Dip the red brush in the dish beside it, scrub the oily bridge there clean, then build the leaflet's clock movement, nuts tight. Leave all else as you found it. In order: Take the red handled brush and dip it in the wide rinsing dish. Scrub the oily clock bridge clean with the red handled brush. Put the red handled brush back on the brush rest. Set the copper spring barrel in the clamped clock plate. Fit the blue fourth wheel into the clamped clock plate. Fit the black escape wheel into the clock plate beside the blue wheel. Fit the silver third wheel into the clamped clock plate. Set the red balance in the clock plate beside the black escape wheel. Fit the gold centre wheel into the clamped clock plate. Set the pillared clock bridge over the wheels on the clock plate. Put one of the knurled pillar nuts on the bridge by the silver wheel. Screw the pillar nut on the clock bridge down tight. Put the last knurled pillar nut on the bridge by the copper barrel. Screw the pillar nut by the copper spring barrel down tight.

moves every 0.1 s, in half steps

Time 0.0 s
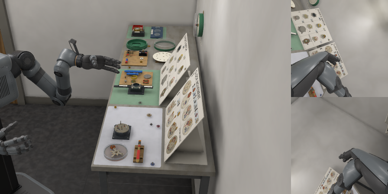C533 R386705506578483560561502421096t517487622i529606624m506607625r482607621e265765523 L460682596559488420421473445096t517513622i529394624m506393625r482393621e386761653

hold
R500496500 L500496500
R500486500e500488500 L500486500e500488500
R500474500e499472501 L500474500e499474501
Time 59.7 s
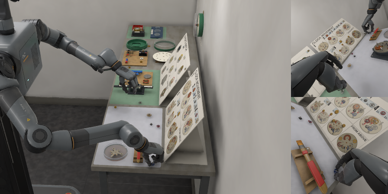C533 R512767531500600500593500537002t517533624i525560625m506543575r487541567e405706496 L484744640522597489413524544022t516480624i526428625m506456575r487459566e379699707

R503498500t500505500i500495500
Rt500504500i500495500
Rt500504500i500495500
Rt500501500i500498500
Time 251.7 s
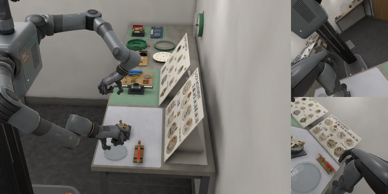C533 R474743532530595508592469524038t517509615i527584617m506543575r487540566e393649469 L460731612500600500598500518039t517491616i527416617m506456575r487460567e434661680

hold
hold
hold
hold
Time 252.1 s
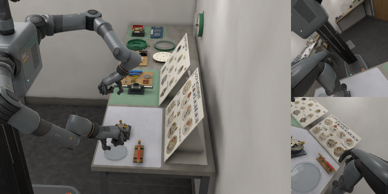C533 R474743532530595508592469524038t517509615i527584617m506543575r487540566e393649469 L461731612500600500598500518039t517491616i527416617m506456575r487460567e434661680

hold
hold
L500500500
hold
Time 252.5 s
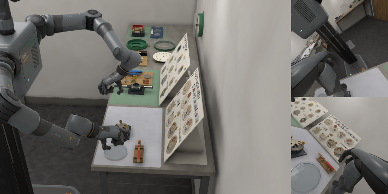C533 R474743532530595508592469524038t517509615i527584617m506543575r487540566e393649469 L461731612500600500598500518039t517491616i527416617m506456575r487460567e434661680

hold
hold
hold
hold
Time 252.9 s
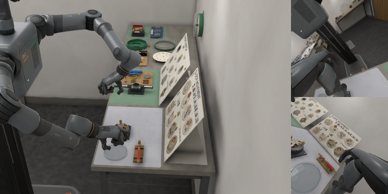C533 R474743532530595508592469524038t517509615i527584617m506543575r487540566e393649469 L461731612500600500598500518039t517491616i527416617m506456575r487460567e434661680

hold
hold
hold
hold
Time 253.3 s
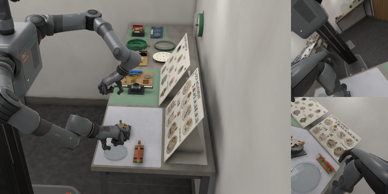C533 R474743532530595508592469524038t517509615i527584617m506543575r487540566e393649469 L461731612500600500598500518039t517491616i527416617m506456575r487460567e434661680

hold
hold
hold
hold
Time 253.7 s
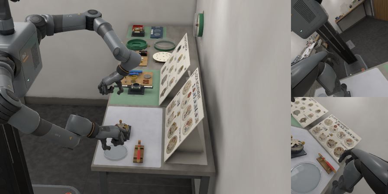C533 R474743532530595508592469524038t517509615i527584617m506543575r487540566e393649469 L461731612500600500598500518039t517491616i527416617m506456575r487460567e434661680

done
